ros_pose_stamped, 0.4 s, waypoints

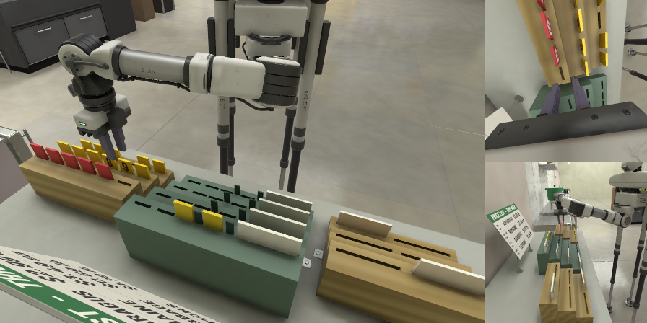R 589 -357 209, 0 0 -100, -95 31 0, 25. Base. Camera 1110 -39 623, -77 -3 -64, -5 100 1
pose: {position: {x: 0.5885, y: -0.3573, z: 0.2086}, orientation: {x: 0.588, y: -0.809, z: -0.001, w: 0.000}}
gripper: {position: 0.0249}
base: {forward: 0.0000, left: 0.0000, turn_left: 0.000}

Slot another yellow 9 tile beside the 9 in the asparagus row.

pose: {position: {x: 0.4931, y: -0.4787, z: 0.1563}, orientation: {x: 0.588, y: -0.809, z: -0.001, w: 0.002}}
base: {forward: -0.0001, left: 0.0002, turn_left: 0.000}
